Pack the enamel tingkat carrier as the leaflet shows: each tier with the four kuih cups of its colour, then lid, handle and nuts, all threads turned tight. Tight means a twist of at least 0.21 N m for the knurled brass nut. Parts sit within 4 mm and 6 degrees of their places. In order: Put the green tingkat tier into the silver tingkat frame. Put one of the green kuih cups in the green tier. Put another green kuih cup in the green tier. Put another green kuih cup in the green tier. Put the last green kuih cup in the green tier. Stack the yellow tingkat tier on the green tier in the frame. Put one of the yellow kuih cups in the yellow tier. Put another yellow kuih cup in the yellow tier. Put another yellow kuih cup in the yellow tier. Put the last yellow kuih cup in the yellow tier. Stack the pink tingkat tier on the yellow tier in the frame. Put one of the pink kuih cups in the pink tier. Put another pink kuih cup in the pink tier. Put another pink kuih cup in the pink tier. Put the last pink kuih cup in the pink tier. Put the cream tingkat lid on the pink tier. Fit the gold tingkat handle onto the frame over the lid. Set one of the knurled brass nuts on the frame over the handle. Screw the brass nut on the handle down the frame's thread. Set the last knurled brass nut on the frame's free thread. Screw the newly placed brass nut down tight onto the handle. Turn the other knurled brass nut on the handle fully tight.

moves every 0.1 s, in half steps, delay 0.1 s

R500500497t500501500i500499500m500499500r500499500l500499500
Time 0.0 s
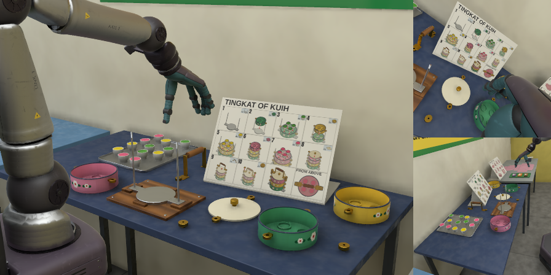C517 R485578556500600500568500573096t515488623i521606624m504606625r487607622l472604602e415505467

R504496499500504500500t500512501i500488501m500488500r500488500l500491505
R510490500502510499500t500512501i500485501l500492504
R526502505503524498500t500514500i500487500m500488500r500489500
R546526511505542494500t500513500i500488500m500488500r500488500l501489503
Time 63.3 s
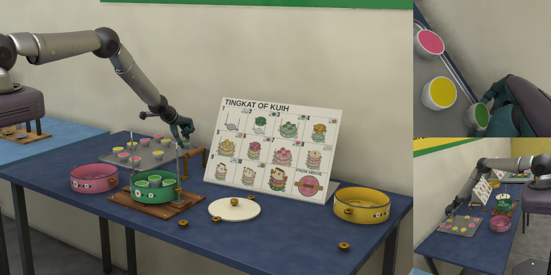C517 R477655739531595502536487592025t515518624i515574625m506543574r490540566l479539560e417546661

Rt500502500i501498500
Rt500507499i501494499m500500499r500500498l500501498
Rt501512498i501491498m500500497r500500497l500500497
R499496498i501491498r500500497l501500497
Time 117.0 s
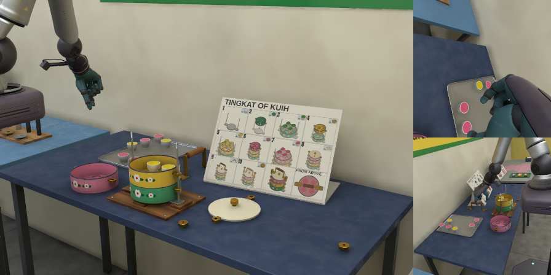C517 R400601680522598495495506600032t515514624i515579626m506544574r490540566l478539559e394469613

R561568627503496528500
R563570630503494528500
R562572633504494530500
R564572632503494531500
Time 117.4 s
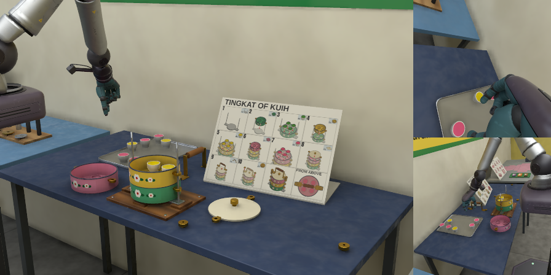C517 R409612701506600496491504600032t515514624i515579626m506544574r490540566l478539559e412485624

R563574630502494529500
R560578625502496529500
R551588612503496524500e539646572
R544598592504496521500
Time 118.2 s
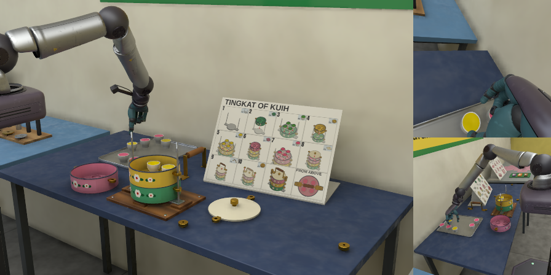C517 R424642733480598496486501599032t515514624i515579626m506544574r490540566l478539559e428529645

R500538504
hold
hold
hold
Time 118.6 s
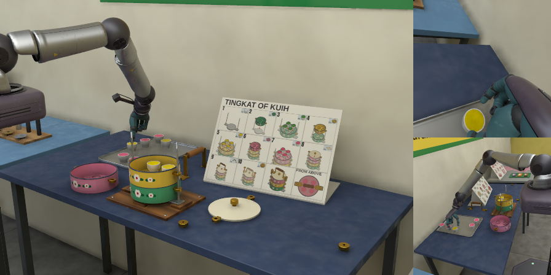C517 R424649734479598496486501599032t515514624i515579626m506544574r490540566l478539559e428538647

hold
R500512496503500501500
R500526496
R501538495
R500538496
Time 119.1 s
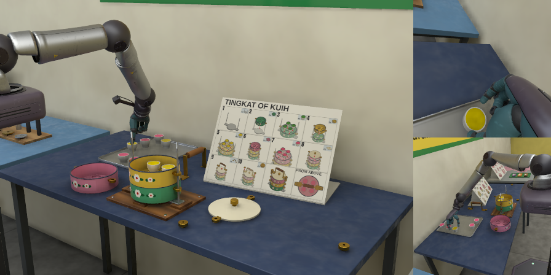C517 R424651734479598497486500599032t515514624i515579626m506544574r490540566l478539559e428539646

R498528497
R499514498
hold
hold
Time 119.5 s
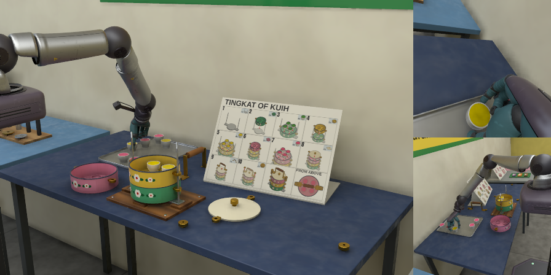C517 R424656734479598498486499599032t515514624i515579626m506544574r490540566l478539559e429544646

hold
Rt500505500i500495500
hold
Rt500505500i500494500
Rt500504500i500494500
Rt500504500i500494500
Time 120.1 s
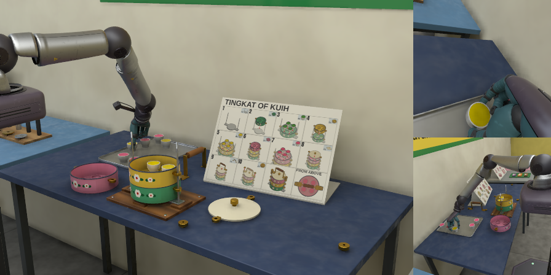C517 R424656734479598498486499599025t515519624i515574626m506544574r490540566l478539559e429544646

Rt500502500i500496499
Rt501507499i501492498m500500498r500500498l501500499
Rt501511498i501488497m500500497r500500497l501500497
R499496498t501512498m500500497r500500497
R499482498t501513498i501488498m500500497r500500497l501500497
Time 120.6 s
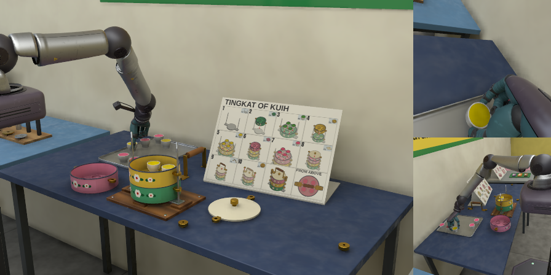C517 R424656734479598498486499599023t515519625i515571625m506544572r490540564l479539558e429544646

R500462496m500500497r500500497
R501428490m500500497r500500497l500500498
R504400476m500500497r500500497l500500498
R511386442
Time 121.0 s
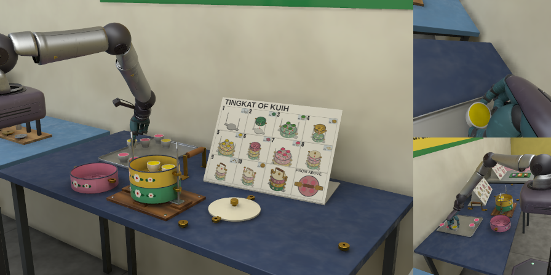C517 R424651734479598498486499599022t515520625i515571626m506544568r490540561l479539555e429540646

R518388403m500500497r500501497l500501498
R525402368
R528416350
R532428340m500501498r499501499l500501499
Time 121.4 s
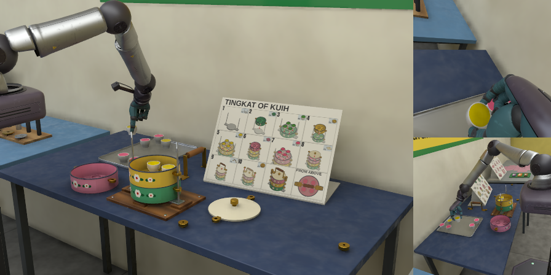C517 R427633721480598498486499599022t515520625i515571626m506544565r490541557l479540552e432522633

R533434338
R531434336
R530434337r500502499l500501499
R530434337e466432371
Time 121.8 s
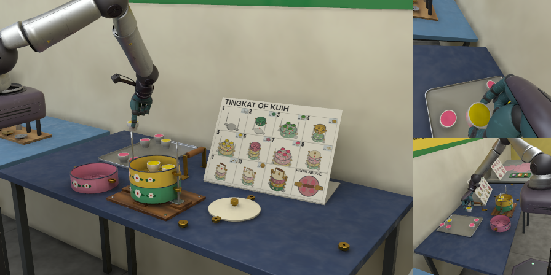C517 R432622696480598498486499599023t515520625i515571626m506545563r490541557l478541551e433510610

R530434337
R530434337
R530434337
R530434337
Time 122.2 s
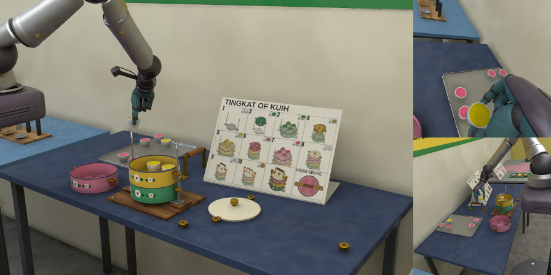C517 R437611669480598498486499599023t515520625i515571626m506545563r490543556l478542551e426499588

R530434337
R531436339
R531444339
R529470344
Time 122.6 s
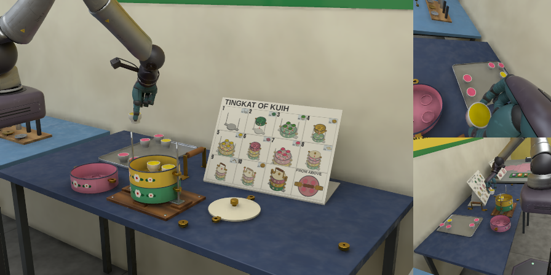C517 R443601643480598498486499599023t515520625i515571626m506545563r490543556l478542551e415491572

R530504356
R521550389t500512497
R514588423
R506610459
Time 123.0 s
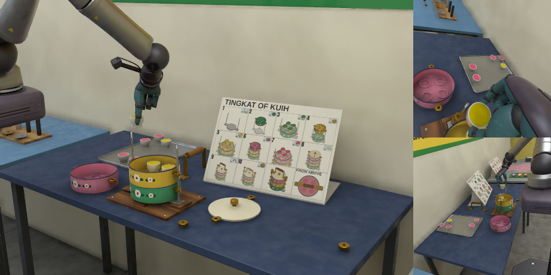C517 R447599619479598498486499599023t515520625i515571626m506545563r490543556l478542551e409491561

R503618482
R500616496497500499500
R497612499
R497594502
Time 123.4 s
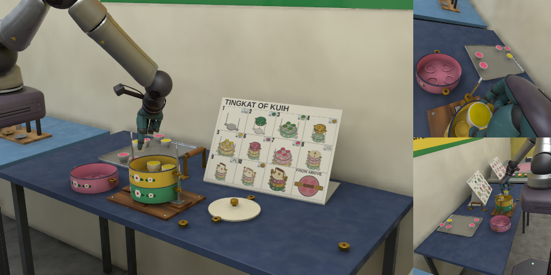C517 R449618614479598498486499599023t514520624i515571626m506545563r490543556l478542551e416503557

R497572499
R498542501
hold
hold
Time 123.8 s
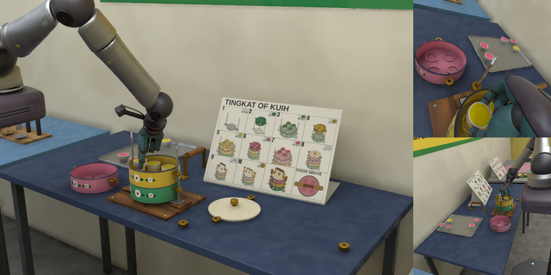C517 R449631614479598497486500599023t514520624i515571626m506545563r490543556l478542551e422513557

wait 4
R496498500
hold
hold
hold
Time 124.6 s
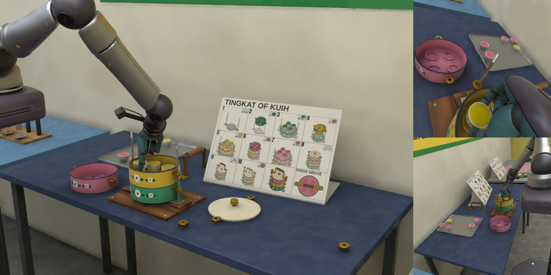C517 R448632614479598497486500599023t514520624i515571626m506545563r490543556l478542551e422513557

R498510501
R499522503
R499530503
R499528503
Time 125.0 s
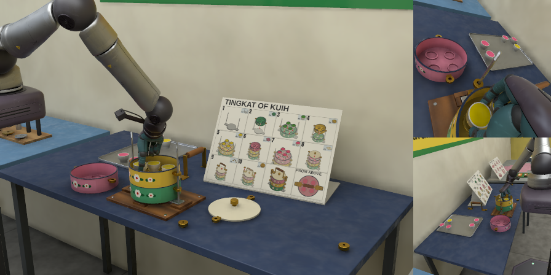C517 R448634614479598497486500599023t514520624i515571626m506545563r490543556l478542551e422515557

R498520501
hold
hold
hold
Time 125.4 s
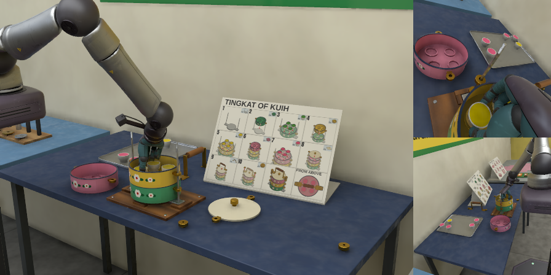C517 R449637614479598497486500599023t514520624i515571626m506545563r490543556l478542551e424518557

Rt501509499i501490498
R497496499500498500500t500503500i500497500
R497484499t500499500i500501500
R498462501t500497500i500503500
R498428501t500495500i500505500
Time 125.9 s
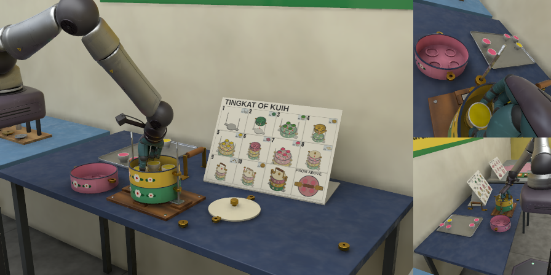C517 R448636614479598497485500599025t514518624i514573626m506545563r490543556l478542551e424517557

R498394501t501494500i501508500m500499505r500498504l500498503
R497364507502502499500t501498500i501505500m500498507r500499504l500499503
R498348520501502497500m500499507r500498506l501498506
R500360558503504493500m500500506r500500504l501500504
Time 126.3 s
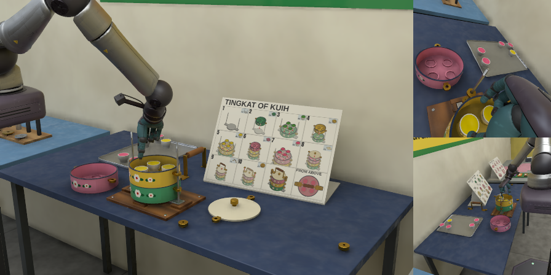C517 R449619615480598497486500599033t515514624i515580626m506543569r490542559l478541554e418506558

R502390599504506491500r500500504l500500503
R503444636506508487500r500500502l500500502
R505492658507510484500m500500501r500500502
R505528666509510483500
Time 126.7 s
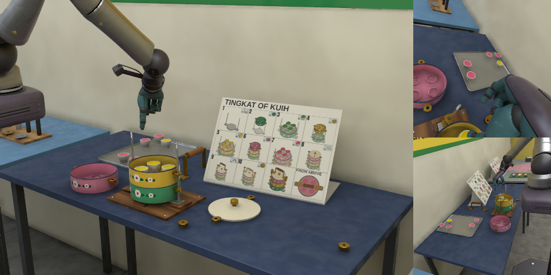C517 R450603631485599500489499599032t515514624i515580626m506543573r490541564l478540558e412493563

R507544669507512481500r500499501l501500501
R506550667507512481500r500499501
R504550668507512481500l500499501
R506550667507512481500
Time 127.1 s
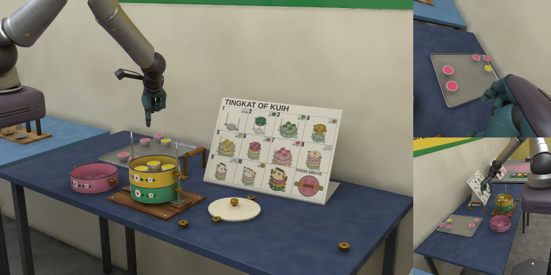C517 R451610658495600504495496600032t515514624i515580626m506543574r490540566l479540559e422497575

R506552667506510480500
R506552667506510480500
R504552668506510480500
R504552668506512480500
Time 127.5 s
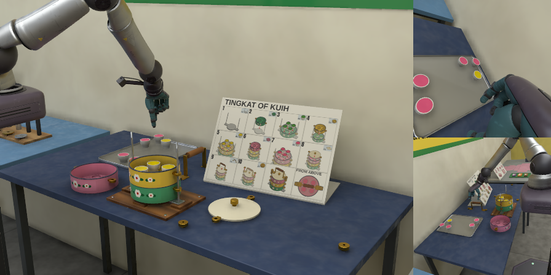C517 R453618686505600507500493600032t515514624i515580626m506543574r490540566l478539560e431505593

R504552668505512478500
R507552669505512478500
R507554669505510478500
R506558665505510478500
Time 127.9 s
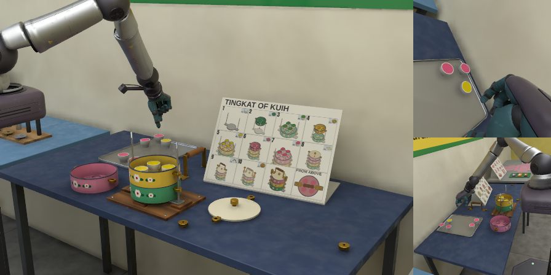C517 R455626713516598509505490599032t515514624i515580626m506543574r490540566l478539560e433513617

R505564656505510481500
R503578629504508484500
R501590595503506486500
R501588556
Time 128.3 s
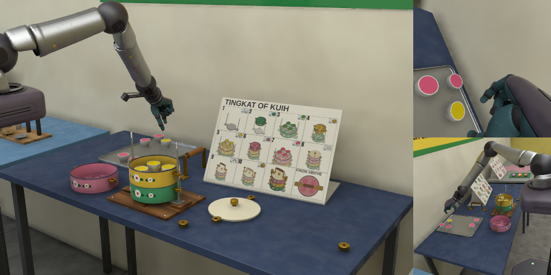C517 R456637738526596510509487599032t515514624i515580626m506543574r490540566l478539560e428525643

R502572527
R502546508501502497500
hold
hold
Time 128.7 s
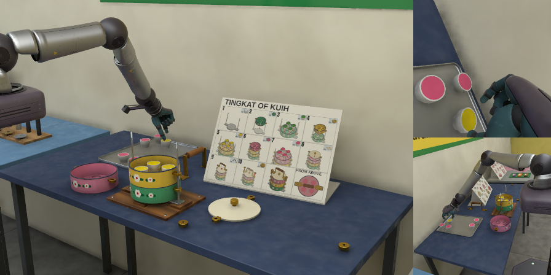C517 R456648743528595510510486599032t515514624i515580626m506543574r490540566l478539560e426538650

hold
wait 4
R500498496
hold
hold
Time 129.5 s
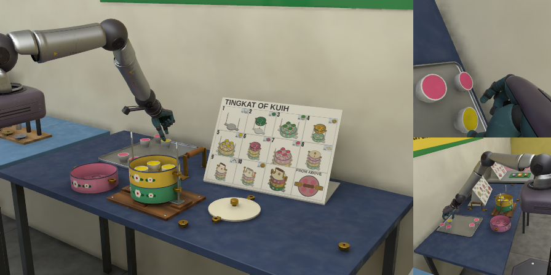C517 R457649743529595510510486599032t515514624i515580626m506543574r490540566l478539560e426539651

R501498497
hold
hold
R501512497
R501526497
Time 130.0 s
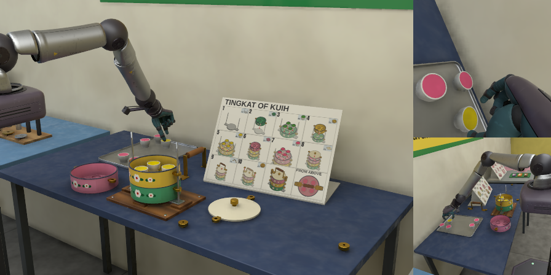C517 R457649743529595510510486599032t515514624i515580626m506543574r490540566l478539560e426539650

R501538497
R502538499
R502526499
R499514498
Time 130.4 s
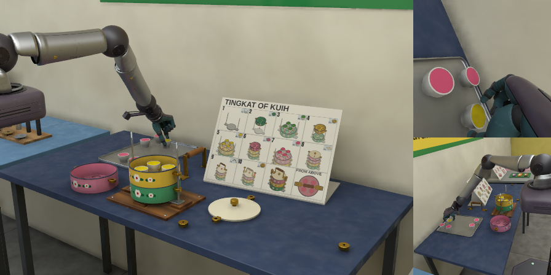C517 R457654743529595510510486599032t515514624i515580626m506543574r490540566l478539560e426544650

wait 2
R499498498
hold
Rt500505500i499495499
hold
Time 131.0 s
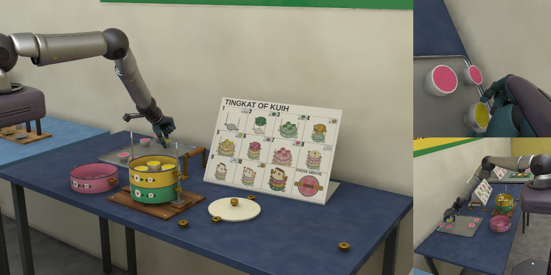C517 R457656743529595510510486599032t515514624i515580626m506543574r490540566l478539560e426546650

Rt500505500i500495500
Rt500504500i500495500
Rt500504500
Rt500501500i500498500
Rt500505499i501494499m500500499r500500499l501500499
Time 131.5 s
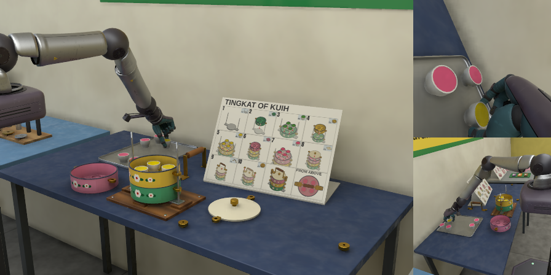C517 R457656743529595510510486599024t515519625i515574625m506543574r490540566l478539560e426546650

Rt501510498i502490498m500500497r500500497l501500497
R499490498t501511498i502489498m500500497
R499472498t501512498i501489498m500500497r500500497l501500497
R500442493m500500497r500500497e501448495
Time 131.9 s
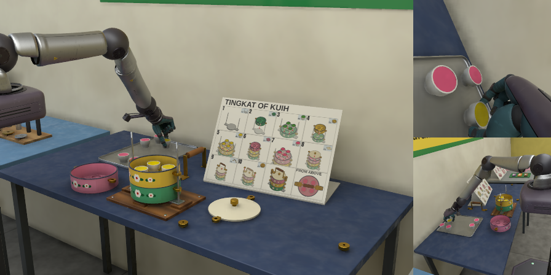C517 R457655743529595510510486599022t515520624i516573625m506543571r490540563l479539557e426546650

R500410481500504500500m500500497l501501498e499410487
R500394451500512500500m500500497r500500497l500500498e501386474
R502396410500524500500e503372451
R503412370500536500500m500500497r500501497l500500498e506378433
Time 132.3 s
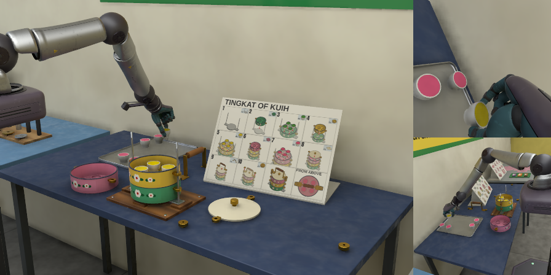C517 R457642739529595510514486598022t515521624i515573625m506543567r490540560l479539554e427534648

R502432342498544501500e509392418
R501448328498546501500e505406415
R503456323498548501500m500501498r499501499l500501499e500418416
R503458323497548499500e496424416
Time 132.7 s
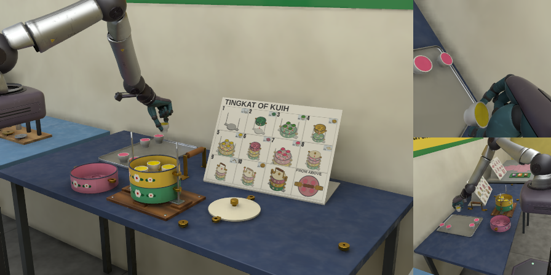C517 R458630714531595503536486592022t515521624i515573625m506543564r490541557l479540552e428515635

R504456325497548499500e490428417
R504458325498548501500m500501499r500501499l500501499e485430420
R504458325500548500500e478432422
R503458323500550500500e474434422
